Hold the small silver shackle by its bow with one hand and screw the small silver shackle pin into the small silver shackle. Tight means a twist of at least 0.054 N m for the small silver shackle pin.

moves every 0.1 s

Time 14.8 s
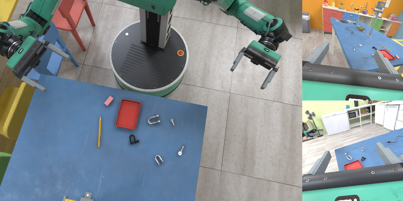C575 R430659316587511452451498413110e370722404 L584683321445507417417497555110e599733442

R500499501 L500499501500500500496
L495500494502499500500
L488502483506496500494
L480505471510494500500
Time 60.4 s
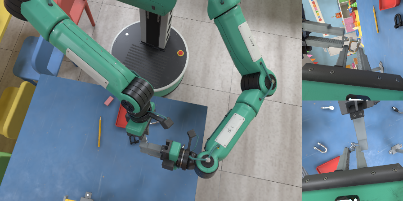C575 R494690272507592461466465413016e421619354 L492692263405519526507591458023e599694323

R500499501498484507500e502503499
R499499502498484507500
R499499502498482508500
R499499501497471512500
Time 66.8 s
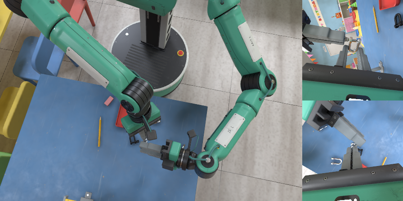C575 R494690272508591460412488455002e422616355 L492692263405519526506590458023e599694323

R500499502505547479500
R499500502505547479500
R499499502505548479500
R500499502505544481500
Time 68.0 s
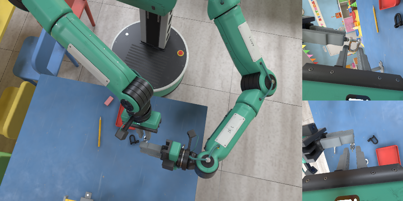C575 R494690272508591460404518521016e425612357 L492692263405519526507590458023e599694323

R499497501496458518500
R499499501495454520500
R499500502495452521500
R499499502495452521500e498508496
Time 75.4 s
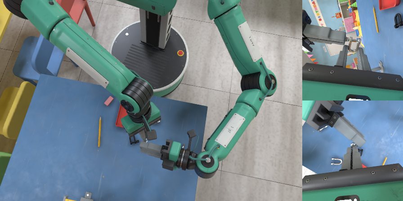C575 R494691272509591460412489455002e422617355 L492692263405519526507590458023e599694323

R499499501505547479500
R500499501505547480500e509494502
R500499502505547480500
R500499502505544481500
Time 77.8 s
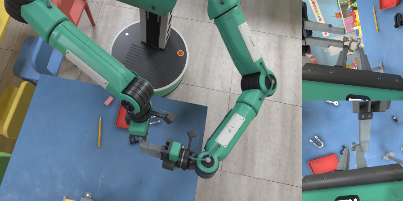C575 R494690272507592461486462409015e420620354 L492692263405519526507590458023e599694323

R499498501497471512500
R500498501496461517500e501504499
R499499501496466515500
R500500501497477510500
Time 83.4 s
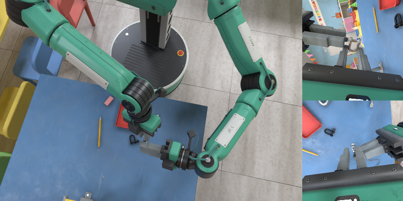C575 R494691272507591460585474455004e419623353 L492692263405519526506591458023e599695323

R499499501499492504500
R499499501502517493500
R500499501504537483500
R500499501504546479500
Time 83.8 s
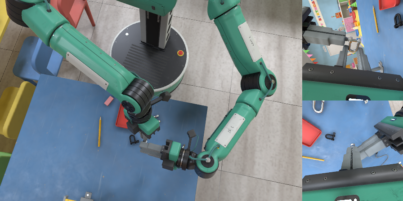C575 R494691272507592461562465430002e419623353 L492692263405519526507591458023e599694323

R499499502504548479500
R499499502505548479500
R500499501505548479500e505496501
R500499501505548479500
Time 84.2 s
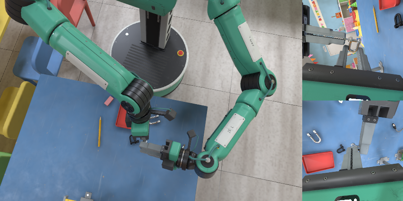C575 R494691272508592461488462408002e420621353 L492692263405519526506591458023e599694323

R500499502504548479500
R499500502504548479500
R499499501505548479500
R499499501506548479500
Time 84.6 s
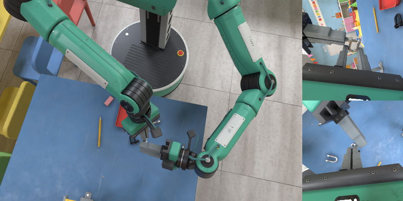C575 R494691272509592461421483442002e421619354 L492692263405519526506591458023e599694323

R500499501505548479500
R500499501505548480500e508494502
R500499502505548479500
R500499502505548479500
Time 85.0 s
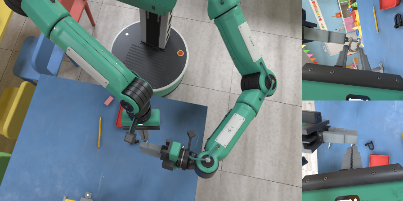C575 R494691272509591460401514510002e423616355 L492692263405519526507591458023e599694323

R499500501505548479500
R499499501505548479500
R499499501505548479500
R500499502505548479500e512492503
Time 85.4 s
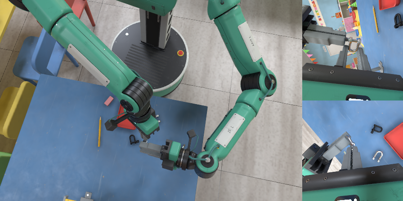C575 R494691272509591459441538572002e425612357 L492692263405519526507591458023e599694323

R499499502505547480500e509497501
R499499502504539483500e502504498
R499500501503531486500
R499500501503525489500
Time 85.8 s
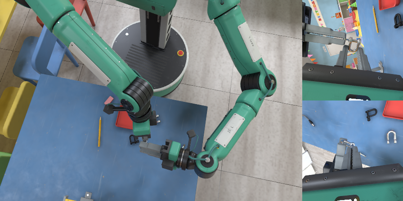C575 R494691272508591459498541591002e427610358 L492692263405519526507590458023e599695323

R499499502503521491500
R499499502502517493500
R499500502502514494500
R499500502501508497500
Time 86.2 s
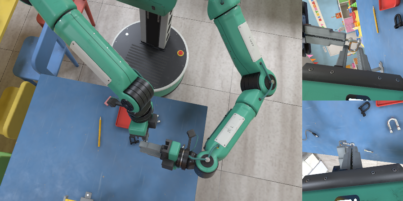C575 R494691272508591459524538589002e429609358 L492692264405519526507590458023e599695323

hold
hold
R498500502500500500510
R498500502500500500506
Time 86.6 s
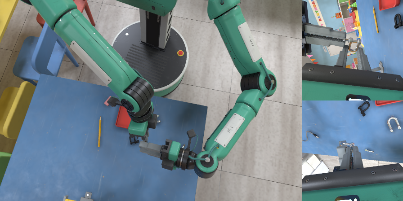C575 R494691272508591459524538589012e429609358 L492692264405519526506590458023e599695323

hold
hold
R500498502
R500497502
R499495503500500500504
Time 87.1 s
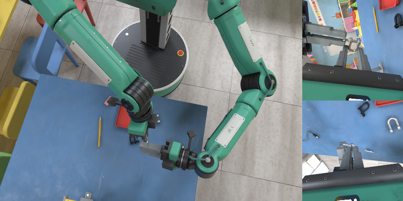C575 R494691272508591459524538589006e429609359 L492692263405519526506591458023e599695323

R499491505
R498487506500500500503 L500500501
R498487507 L500505499497503498500
R498489506500500500505 L501511498493506496500
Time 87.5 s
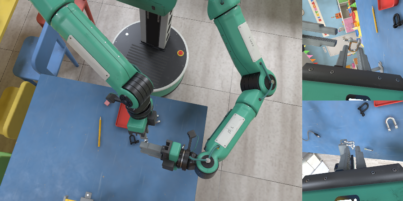C575 R494687274508591459524538589013e427606360 L492693263406520527507590456023e598695322

R498488506 L502513498490509494500
R498485508500500500505 L503511499489511493500
R498484510 L504509500488512492500
R496485510500500500505 L504508501487512492500
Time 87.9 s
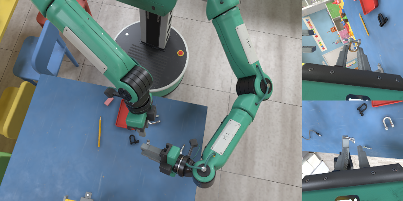C575 R493681276508591459524538589023e426602363 L494699262413534537507581442023e593692318

R493487510 L504507501487512493500
R490491511500500500503 L504507501488512493500
R488493511 L504507501488512492500
R487496511500500499503 L504507501488512492500
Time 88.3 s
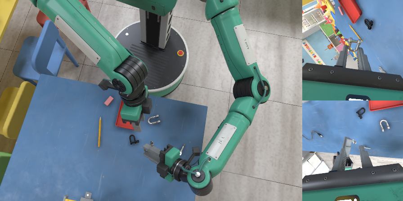C575 R489677281508591459524538589031e422598366 L496702262425550544503568427023e588687314

R486498511 L505507500488512492500
R486498511500500500504 L505507499487511493500
R486497511 L505507500487511493500
R487497511500499500503 L505507500488512492500
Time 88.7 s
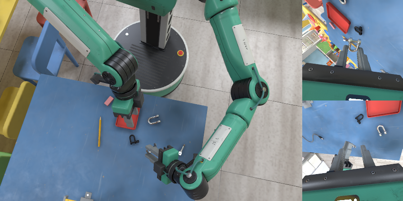C575 R484677285508591459524538589038e416595370 L498706261440566545495553416023e585683311

R486498511 L505507499488512492500
R485498511501500499503 L504507499488512493500
R486497511 L505507499488512493500
R487498511500500500503 L505506498487512493500
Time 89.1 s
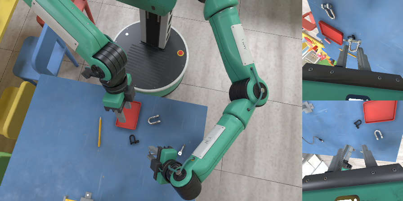C575 R478676289510591460524537590044e410593373 L500710260456579542484539409023e582680309

R486498511 L506506498487512492500
R486498511500500500504 L505506498488511492500
R486497511500500499500 L505505498488511493500
R486498511500499499503 L505506498488512493500
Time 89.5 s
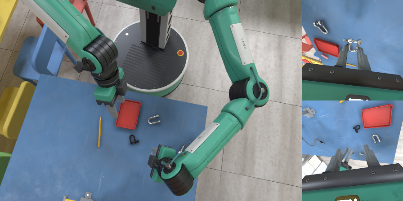C575 R472675293510591460525537590051e404590377 L503713259472590532471524407023e581677308

R486498511 L505505497487512493500
R486498511500500500503 L504505497487512493500
R486498511 L505505497488512492500
R486498511500500500504 L505506497488512492500
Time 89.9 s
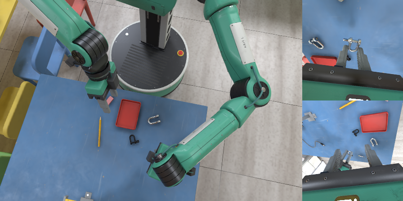C575 R466675298510591459524537590057e399589381 L505716257487597518456511411023e581675308

R487498511 L503508498489511494500
R487497511500500499503 L503512498490509495500
R487497511 L503519499492507495500
R486498510 L501523500494505496500
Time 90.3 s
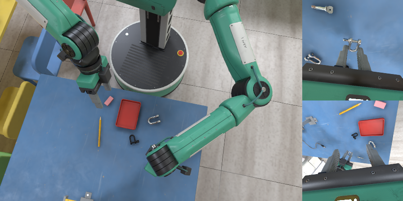C575 R460674302511591459525537590064e393588385 L507722255497600505445502417023e582675308

R489499509 L500520500496504498500
R492499507 L500514501497503499500
R496499504 L500506501
L500501501
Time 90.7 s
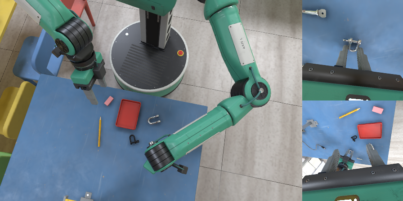C575 R457674304511591460524537590064e390587388 L507729255499600500441500419023e582677309

hold
R499499501
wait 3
L500498500
hold
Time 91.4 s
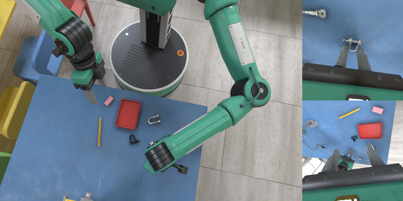C575 R457674304511591460524537590064e390588388 L507729255499600500441500419023e582677309

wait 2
L499499502
L499501502
L500503501
L500503501
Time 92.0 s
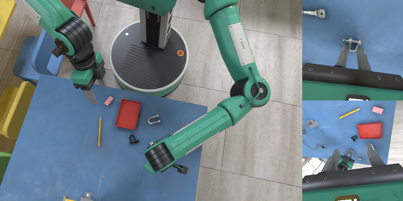C575 R457674304511591460524537590064e390588388 L507730255499600500441500419023e582678309

L500502501
L499503501
R499499502 L499503501
L500503502
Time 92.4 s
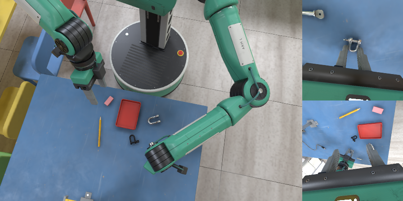C575 R457674304511591460524537590064e390588388 L507731255499600500441500419023e582678309

L500498501
hold
R500499501
L499499502
hold
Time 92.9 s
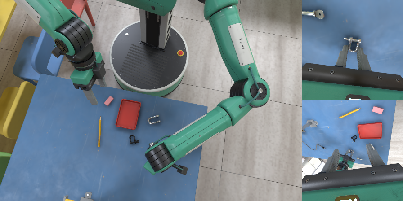C575 R457674304511591460524537590064e390588388 L507731255499600500441500419023e582678309

hold
L500499501500500500510
L500499501500500500507
hold
